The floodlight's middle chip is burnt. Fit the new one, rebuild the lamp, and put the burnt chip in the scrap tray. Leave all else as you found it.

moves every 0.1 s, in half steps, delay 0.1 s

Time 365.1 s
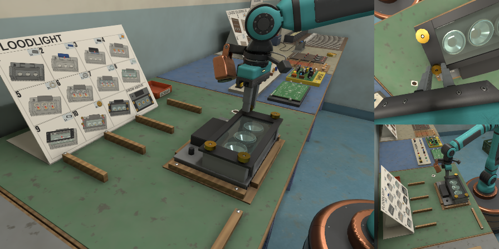C528 R544573418500600500429500429023

R502498499500644500500
R502498499500644500500
R502498499500646500500
R502498499500646500500
R502498499500644500500
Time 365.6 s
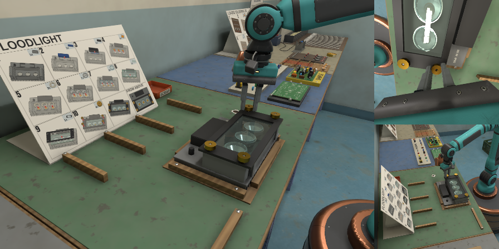C528 R544574418500600500403500526023

R502498499500644500500
R502498499500644500500
R502498499500640500500
R502498499500602500500
R502498499500558500500
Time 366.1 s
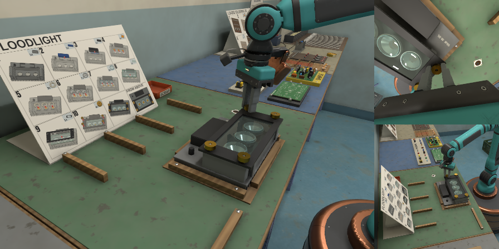C528 R544574418500600500473500596023

hold
hold
hold
hold
R502498499500494500510
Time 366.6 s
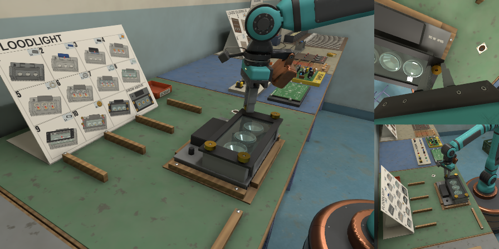C528 R544574418500600500499500600023

R502498499500482500509
R502498499500444500500
R504496501500402500500
R504496501500372500500
R502496499500360500500
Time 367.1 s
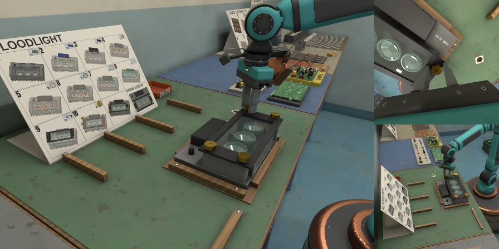C528 R544574418500600500463500593032

R502498499500358500500
R502498499501356502500
R504498499501356502500
R504498499501356502500
R502498499500356500500
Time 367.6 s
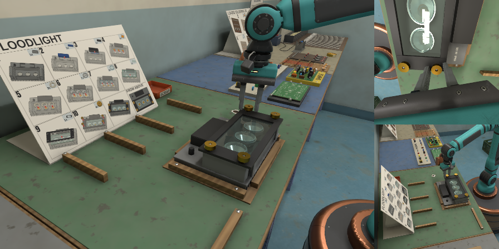C528 R544574418500600500400500506032

R503498501500356500500
R503496501500354500500
R503496501500356500500
R502496499500356500500
R502498499498356501500
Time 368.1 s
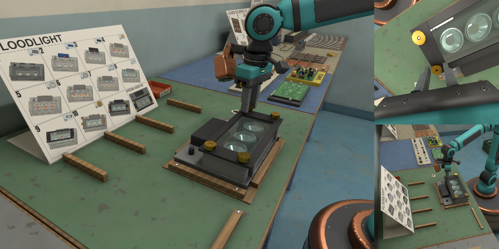C528 R544573418500600500445501417032

R502498499498356501500
R504498501498356501500
R502498499500356500500
R502498499501354502500
R502498499500354500500
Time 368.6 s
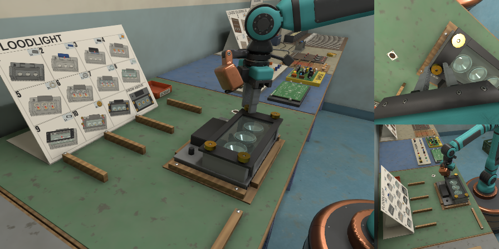C528 R544574418500600500535500406032

R503496501500356500500
R503496501500356500500
R502496499500356500500
R504498499500356500500
R502498499500356500500
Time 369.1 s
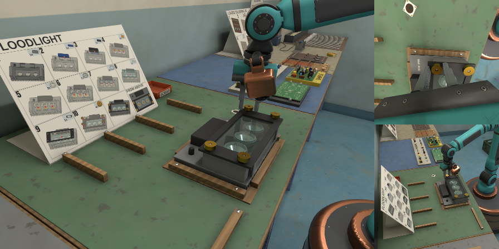C528 R544573418500600500599500483032

R502498499500356500500
R502498499500356500500
R502498499500356500500
R503498501500388500500
R503496501500434500500
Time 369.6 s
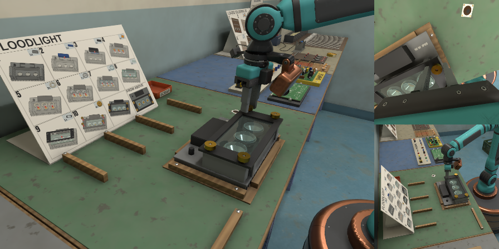C528 R544574418500600500565500576032

hold
hold
hold
hold
R504498499500506500468
R504498499500518500500
